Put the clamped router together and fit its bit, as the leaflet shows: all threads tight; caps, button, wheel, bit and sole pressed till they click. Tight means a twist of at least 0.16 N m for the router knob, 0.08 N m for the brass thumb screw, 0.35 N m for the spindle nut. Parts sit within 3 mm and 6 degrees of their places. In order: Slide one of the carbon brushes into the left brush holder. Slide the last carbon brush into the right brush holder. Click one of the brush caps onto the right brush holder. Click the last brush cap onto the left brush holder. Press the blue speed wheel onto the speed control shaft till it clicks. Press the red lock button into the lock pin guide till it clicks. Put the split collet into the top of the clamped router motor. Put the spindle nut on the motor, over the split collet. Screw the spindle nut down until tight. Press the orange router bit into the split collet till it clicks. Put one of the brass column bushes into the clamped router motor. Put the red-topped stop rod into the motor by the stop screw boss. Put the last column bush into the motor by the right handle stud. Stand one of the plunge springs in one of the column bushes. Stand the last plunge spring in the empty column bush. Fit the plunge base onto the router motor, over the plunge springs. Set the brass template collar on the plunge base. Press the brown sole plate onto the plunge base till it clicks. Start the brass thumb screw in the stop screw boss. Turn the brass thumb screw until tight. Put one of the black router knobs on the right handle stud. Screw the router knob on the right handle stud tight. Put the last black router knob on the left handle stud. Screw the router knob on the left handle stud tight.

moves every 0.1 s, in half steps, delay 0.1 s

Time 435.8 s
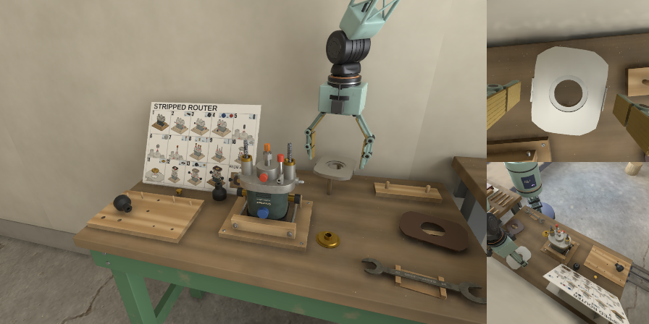C527 R570610454500600499586500449147e597437381

R500518500502500499466
R500506500
R500500500
hold
hold
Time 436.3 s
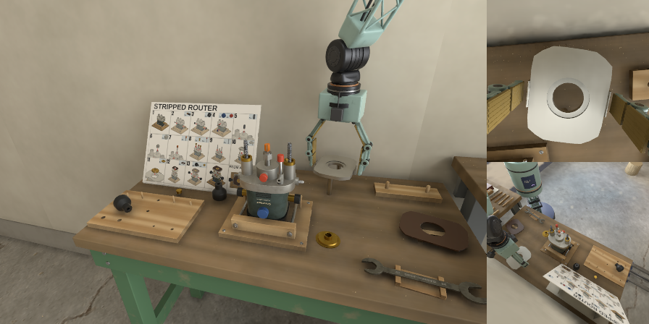C527 R570613454500600500586500449125e596439382

hold
hold
hold
R500486500500502500490
R500472500
R500454500500500500500
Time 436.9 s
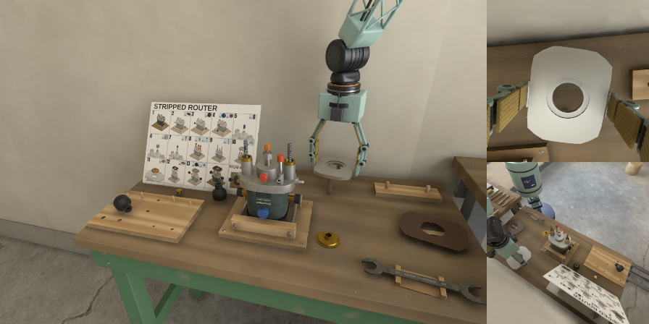C527 R570612454500600500586500449121e597437381

R500446500
R497442497500496500500
R492438494500492500500
R482418488502486501500
R475392484504480501500
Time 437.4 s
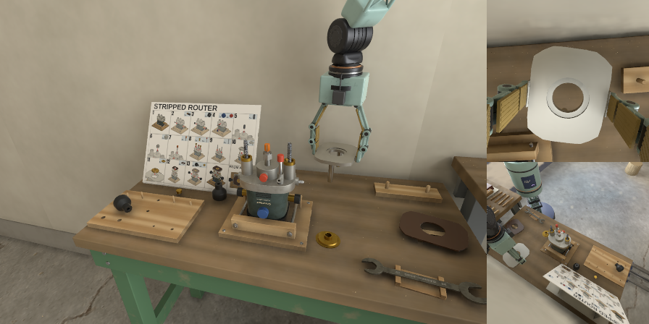C527 R569598453500600501588501452121e598426373

R470372479507474502500
R467368477507472502500
R464368472507468502500
R460370471509464502500
R450376467508458500500
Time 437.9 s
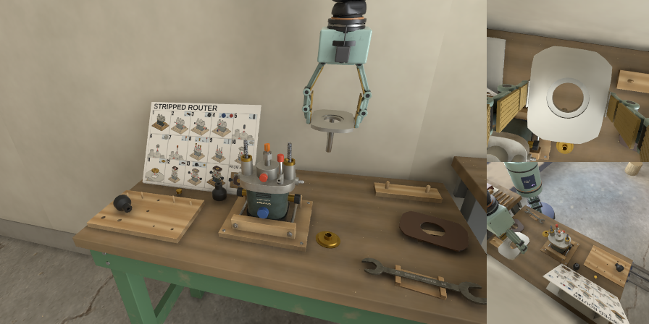C527 R561565447496600509597506477121e600405352

R440384460508450498500
R430406452505440497500
R422432446503432495500
R417464443498430492500
R415486441496428491500
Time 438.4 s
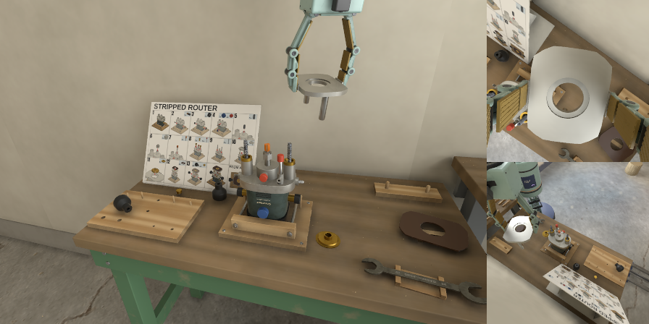C527 R541540433494599512593501536121e596394336

R415498443496428493500
R417500443496428493500
R419500442495428495500
R421504444495432495500
R434522451493442496500
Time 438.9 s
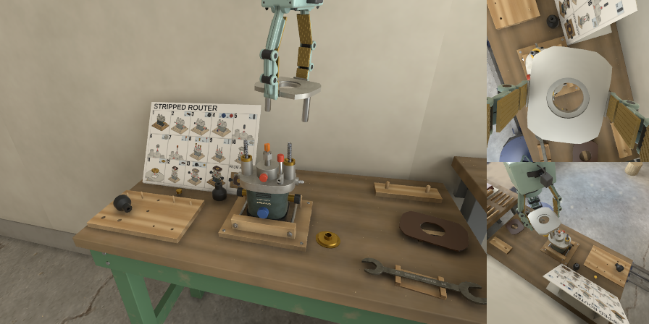C527 R521540420497600506556497583121e584397332

R447538462493454496500
R468542481493474498500
R488532493496490499500
R499516498498498501500
hold
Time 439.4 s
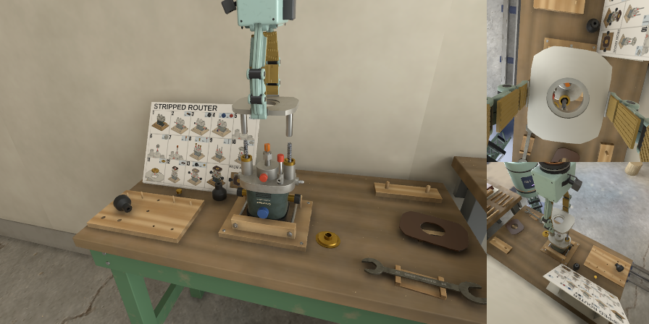C527 R512549413500600500530500595121e576402335

hold
hold
R500502500
R502508499
R502512499
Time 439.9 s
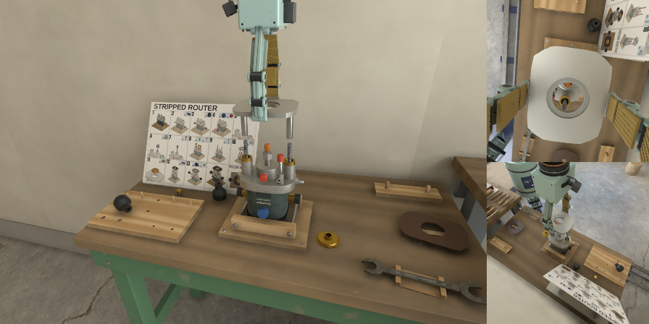C527 R512550413500600500530500595121e576403335

R502510499
R500508500
R500508500
hold
hold
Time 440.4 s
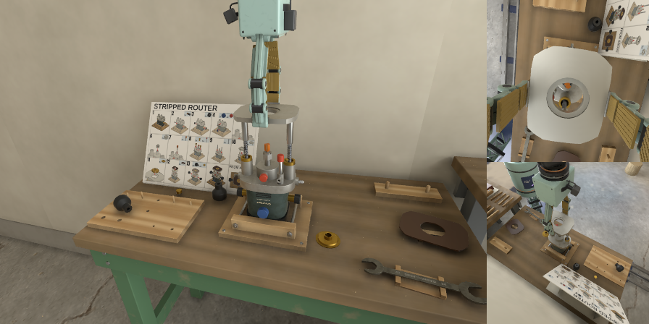C527 R512553413500600500530500595121e575404336

hold
hold
R500506500
R500516500
R500532500
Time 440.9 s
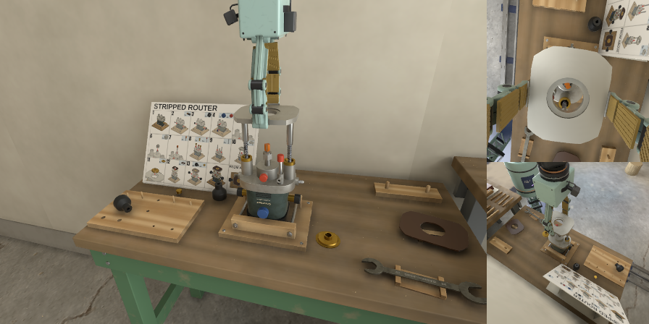C527 R512554413500600500530500595121e575404337

R500540500
R500540500
R500532500
R499518498
R499510498
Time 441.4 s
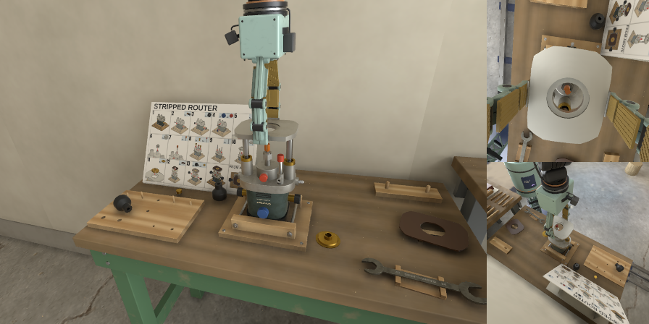C527 R512564413500600500530500595121e572408340

hold
hold
hold
hold
hold
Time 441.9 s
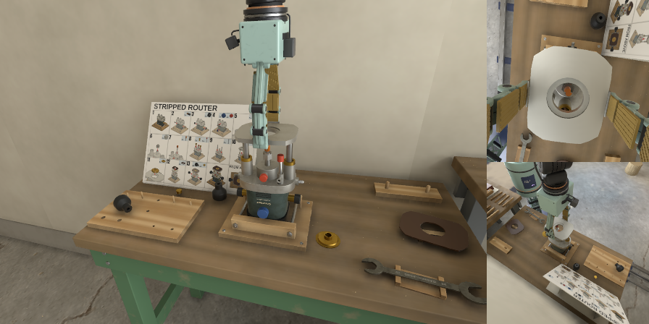C527 R512565413500600500530500595121e572408340

R500502500
R500508500
R500514500
R502516499
R500514500
R500508500
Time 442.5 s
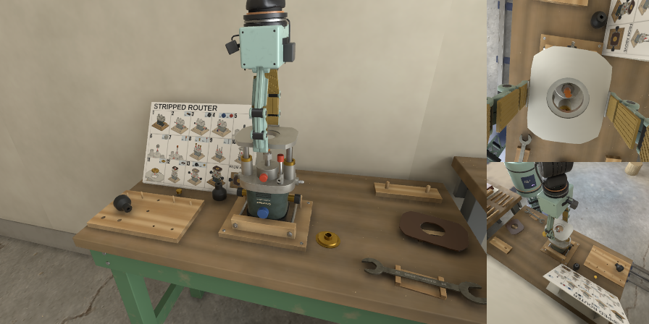C527 R512568413500600500530500595121e571410341

hold
hold
hold
R500502500500500500513
hold
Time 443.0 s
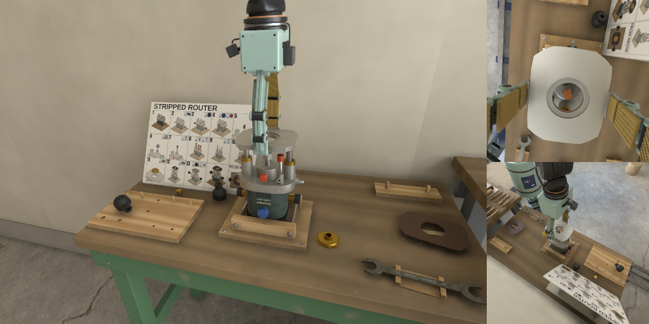C527 R512569413500600500530500595121e571410341

hold
hold
hold
hold
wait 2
R500486500
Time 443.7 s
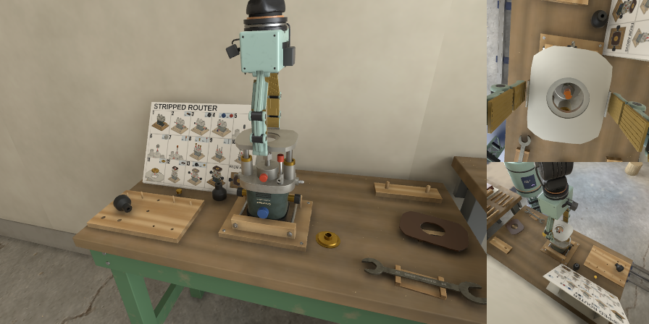C527 R512569413500600500530500595134e571410341

R500472500
R500458500
R502456499
R509456496501502502500
R521458486503504503500
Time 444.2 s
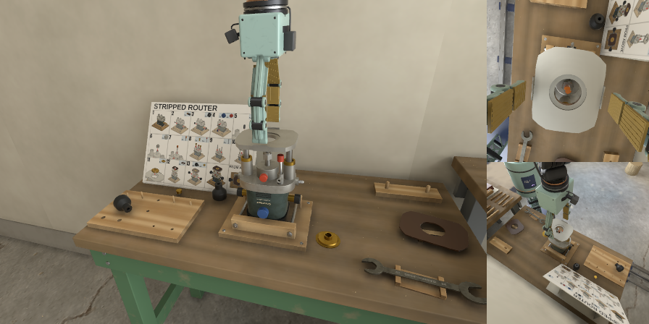C527 R513558412499600501531499595134e574405338

R541474473506510507500
R558486462510514508500
R570496457511514510500
R571502455511514510500
R571530457508516508500
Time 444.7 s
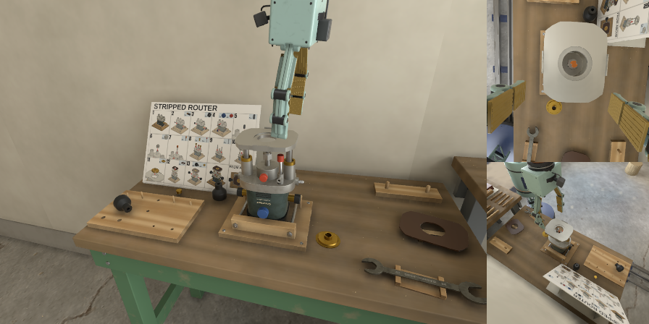C527 R529556402491599512543494590134e587392326

R570562457503516505500
R557596465498512499500
R544616472492510494500
R532626479490508492500
R527628483490506492460
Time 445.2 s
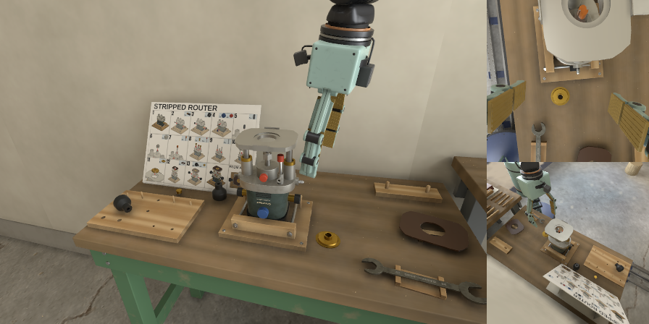C527 R541581394492599510552495586134e585397334

R521628486490504492460
R517626487490504492460
R513612493490502492460
R507592496492502494460
R504562499497500497460
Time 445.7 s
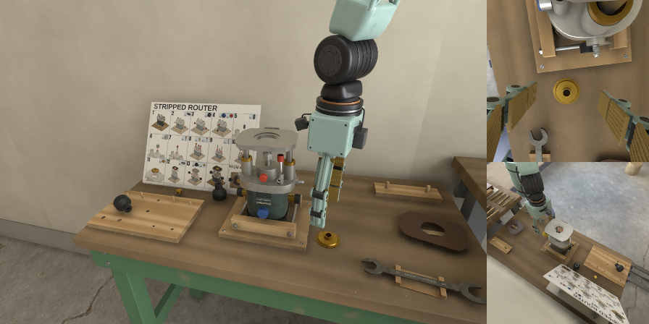C527 R545611392499600501554500584088e573418353

R501538498499500498460
R499514498500500500463
R500506500
hold
hold
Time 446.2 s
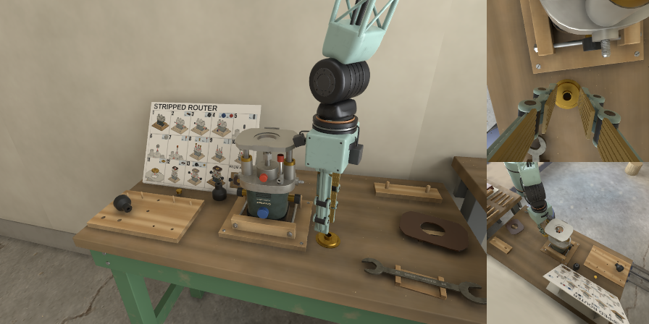C527 R546617391500600500554500584037e571422356

R505508497
R513518493
R514532492
R511538493
R505532497
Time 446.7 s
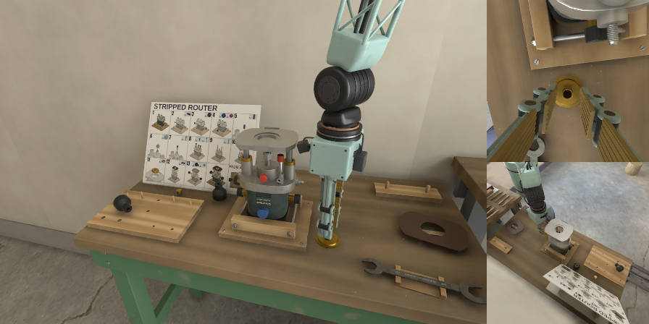C527 R548622390499600500554500584037e570426359

R502520499500500500474
R500508500
hold
hold
hold
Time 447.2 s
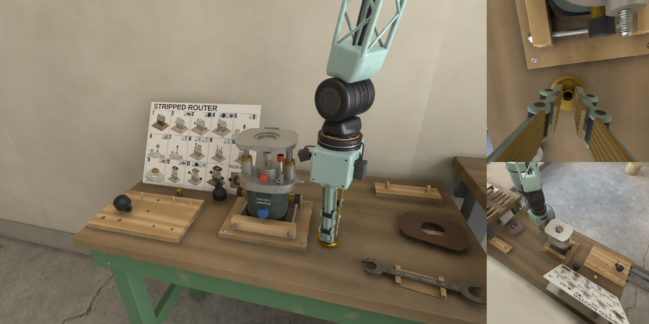C527 R548625390499600500554500584018e570428360

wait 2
R500490500
R500480500
R500470500
R500464500
R500454500502500499500
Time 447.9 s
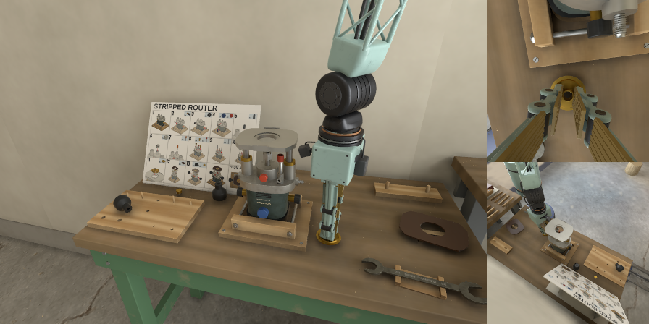C527 R548621390499600500554500584018e572424357

R498440501
R497412503505500503500
R495386503507500504500
R495368503510500508500
R491362506510500508500
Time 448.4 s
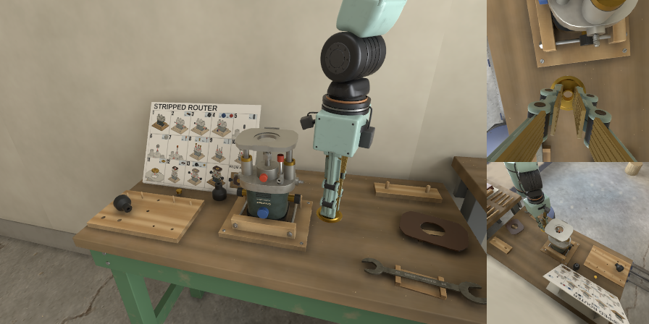C527 R547598390496600506554497584018e581405342

R489360507511500510500
R484360510511500510500
R473366517510500508500
R459374527508500506500
R440398538502500501500
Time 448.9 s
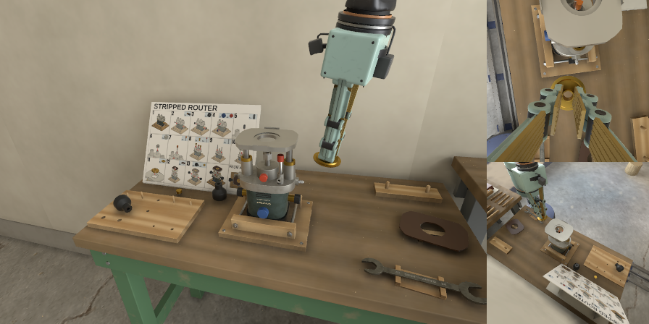C527 R543562393488598516554493584018e596385319

R424428549495498497500
R413466555490498494500
R415490555488500493500
R416502553488500495500
R422508549490500494500
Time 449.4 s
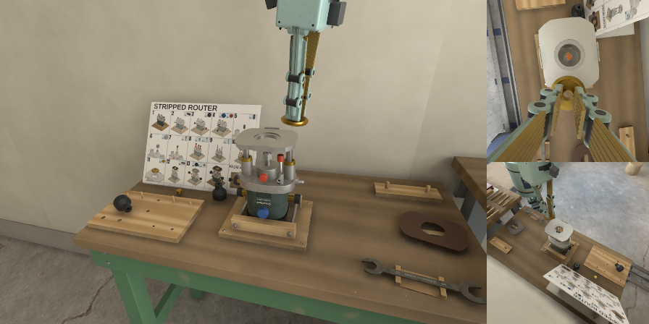C527 R521548407495600507554497584018e585393327

R440526538492500494500
R459544525493500496500
R479546514496500499500
R493536504498500501500
R498518501
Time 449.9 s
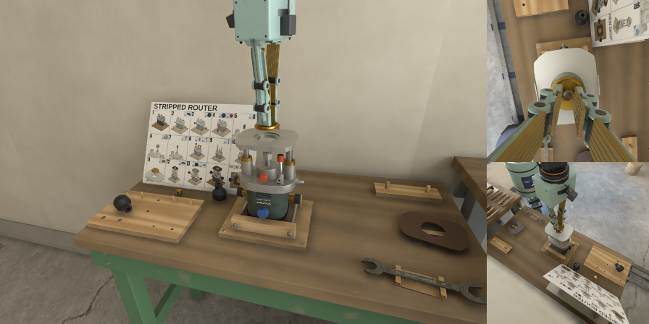C527 R512556413500600500554500584018e574406338

hold
R500500500
hold
R500502500499500498500
R501508498
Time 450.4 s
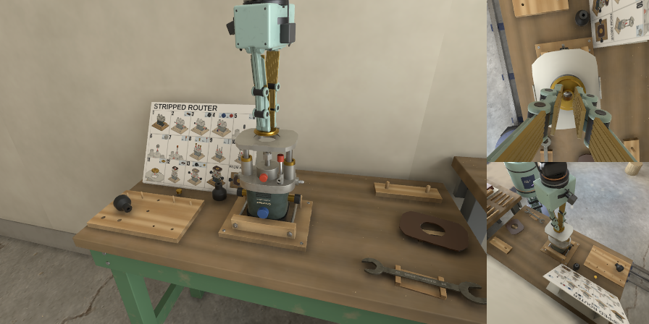C527 R512558413499600500554500584018e574406338

R501514498
R501514498
R500512500
R500510500
R500510500
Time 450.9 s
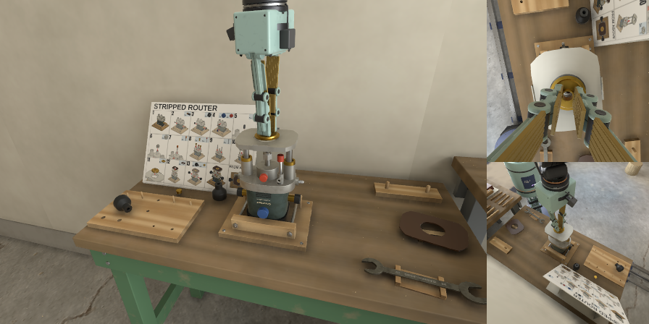C527 R512561413500600500554500584018e573407339

hold
R500502500
hold
hold
R500502500500500500512
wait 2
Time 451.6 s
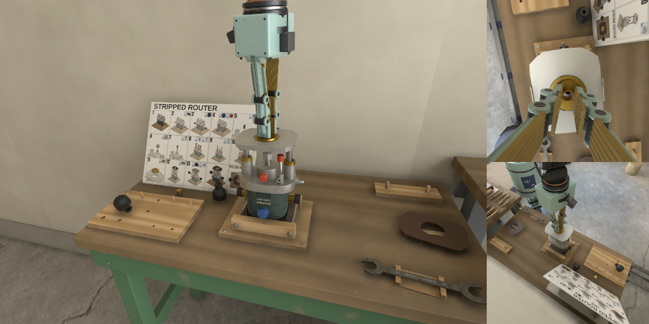C527 R512562413500600500554500584019e573408339

hold
hold
hold
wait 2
R500490500
R500478500
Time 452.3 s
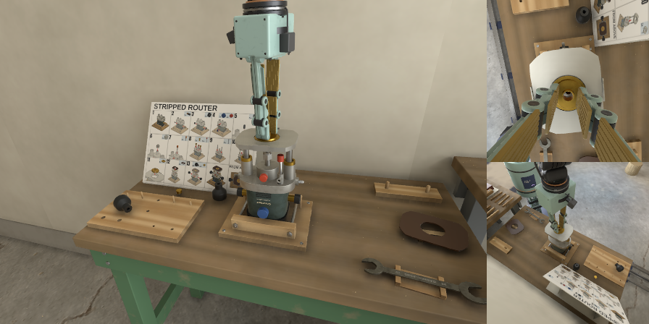C527 R512561413500600500554500584030e573407339

R500466500
R502462499
R516462498501500498500
R537462492501500496540
R575472485502500493540
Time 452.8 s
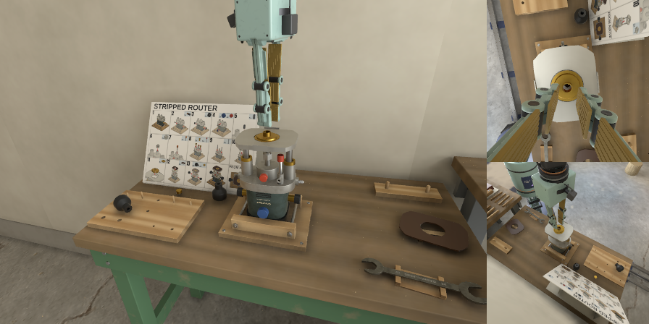C527 R517551412502600501554498584031e577402335

R610486480504500491540
R634494476506500490540
R642496474506500490540
R643498471505502488540
R643502471503502489540
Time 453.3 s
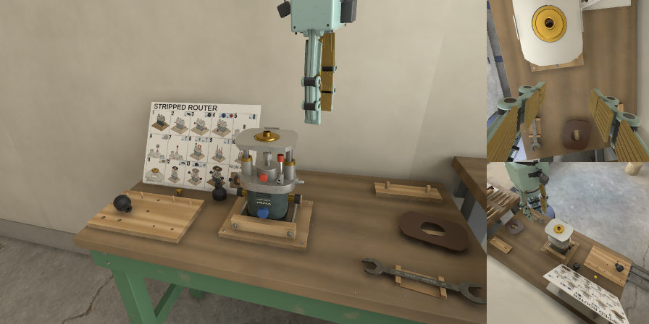C527 R549550406507600507554491584088e594389326

R641514472501502487540
R638530475498502486526
R624560476494502485500
R612586479490502484500
R599606483487504483500
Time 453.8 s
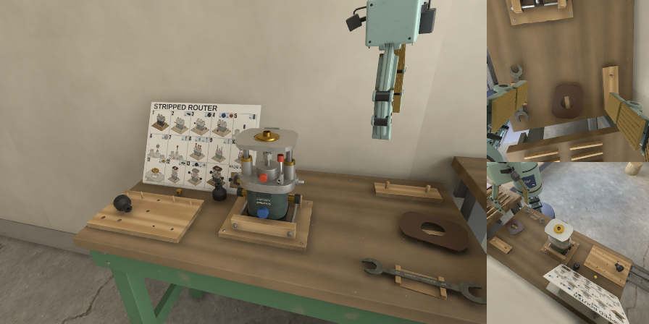C527 R583561399515599504554488584128e605387328

R589616483486504485500
R578624484484502486500
R573628485484502488500
R565630487485504489500
R561626486485504491500
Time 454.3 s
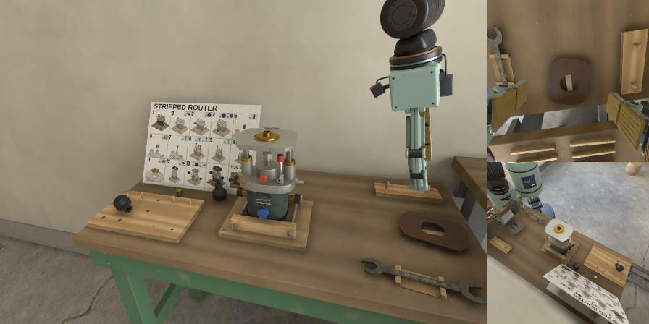C527 R603593395525596490555495583128e602406355

R551614489488502493500
R541592491490500494500
R528564495495500495500
R516540498
R506516498
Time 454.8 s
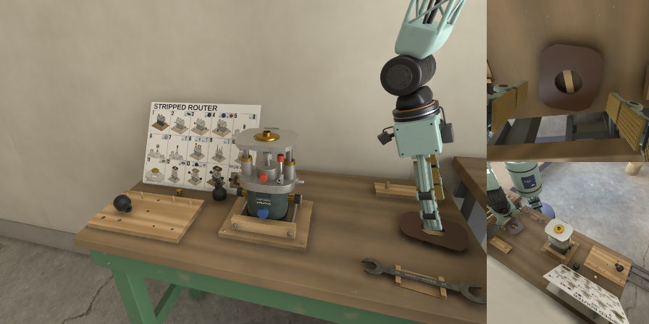C527 R613615393529594480556500583128e602424373

R502504499502500499500
hold
R499500498500500500500
hold
hold
R505508497
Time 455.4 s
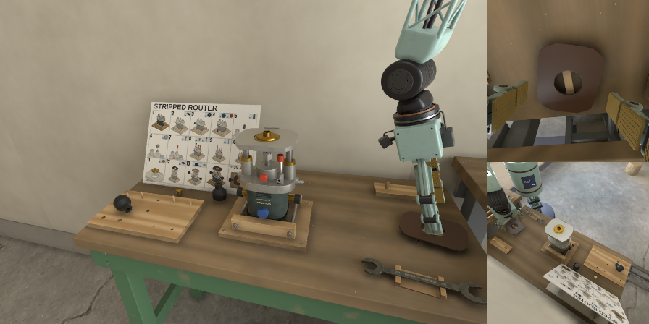C527 R613616392529594481556500583128e602424373

R510520491
R512532491
R511538493
R505532497
R502522499500500500478
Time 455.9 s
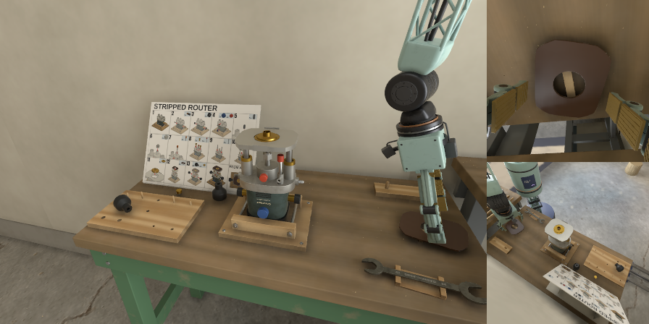C527 R616623391529594480557500582128e601430377

R500508500
hold
hold
hold
hold
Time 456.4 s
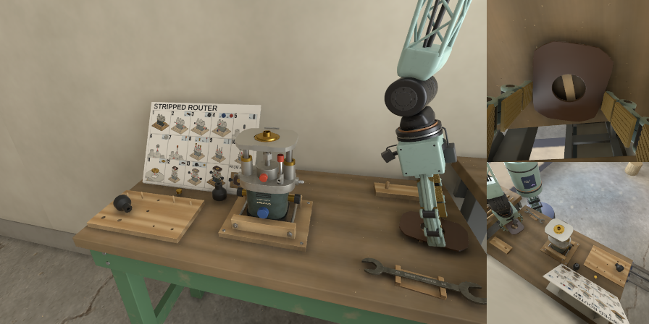C527 R616624391529594481556500583114e601431378

hold
R500492500501500502490
R500484500
R500476500500500500500
R498474501
R485472506499496498500
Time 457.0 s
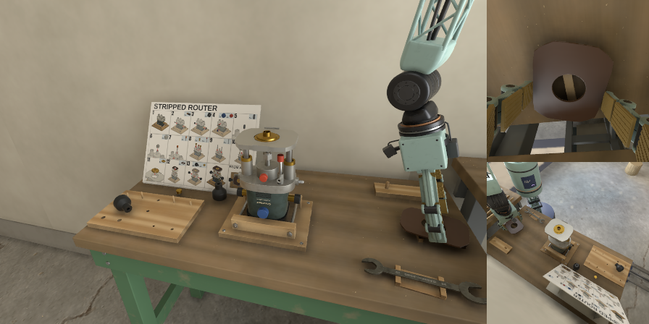C527 R616620391528594481556500583113e602427375

R466472513500492500500
R434480525499486498500
R408492536498480499500
R389506543498478499500
R384512546500478500500
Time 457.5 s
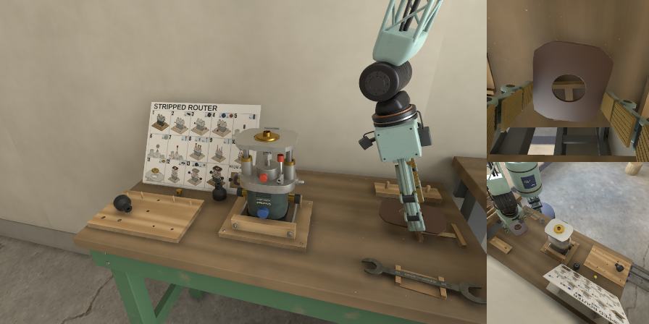C527 R597616398532593483544501590113e589428371

R388518545502478501500
R399524541503480503500
R425530530503486503500
R453532518503492505500
R480530509
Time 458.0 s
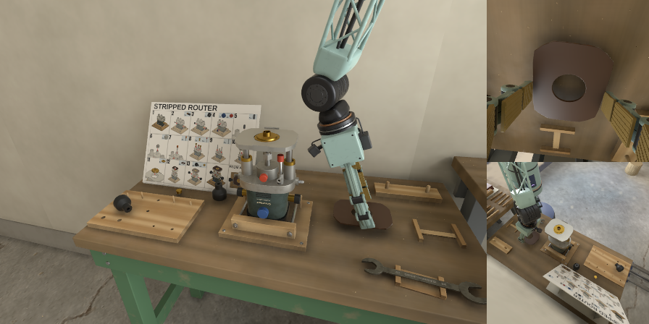C527 R574622407535593488531500595113e573439370

R497524503
R502518499
R502514499
R502510499
R502504499
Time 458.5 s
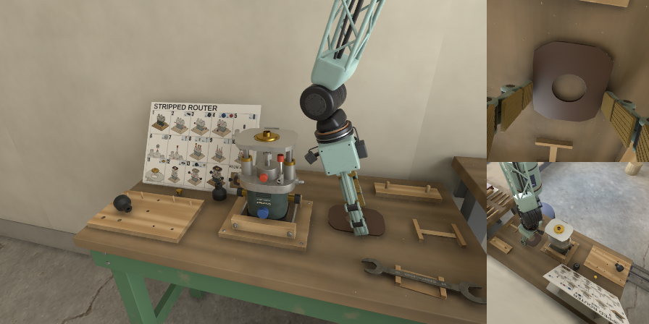C527 R574627407533594489530500595113e572441372

hold
hold
R500500500500500500517
hold
hold
hold
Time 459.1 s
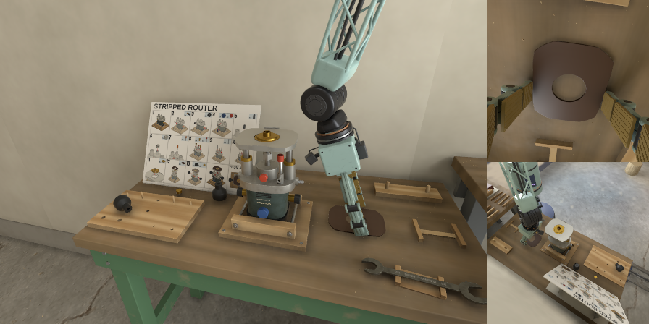C527 R574627407533594490531500595119e572441372

hold
hold
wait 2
R500494500
R500488500
R500484500
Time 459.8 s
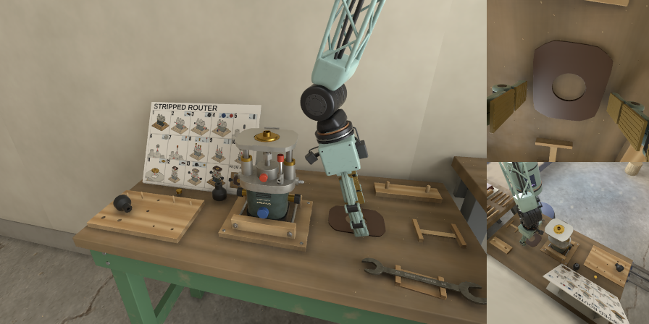C527 R574626407533594490530500595131e573440372

R500482500
R498476501
R498470501500500500497
R496476501
R496484501
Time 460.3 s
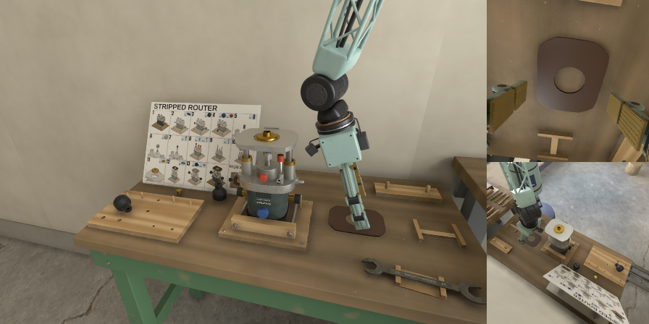C527 R573620407533594490530500595130e574436369

R496492501
hold
hold
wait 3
R497500503
R491498504
